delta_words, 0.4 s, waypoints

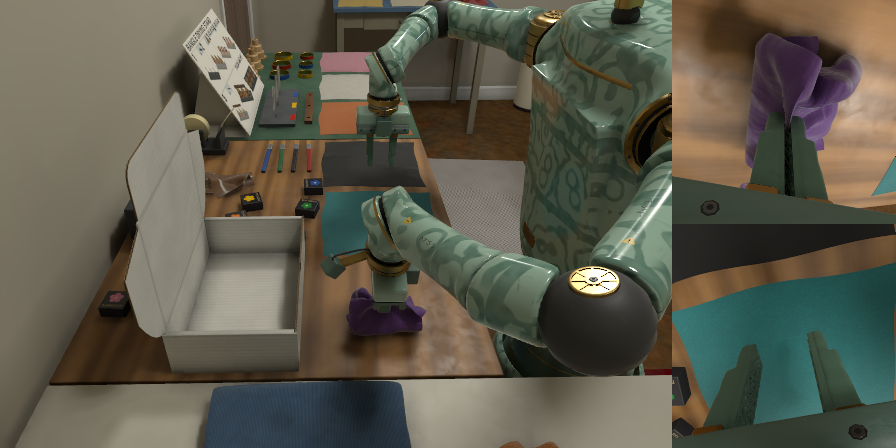R 98 546 1043, 0 100 0, 100 0 0, 36. L 75 584 619, 1 96 28, 0 -28 96, 3. Base. Camera 648, 0 57 82, 100 0 0

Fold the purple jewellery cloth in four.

R right 0 L right 1 down 27 near 28 tipaway 6 open 2 B500500500
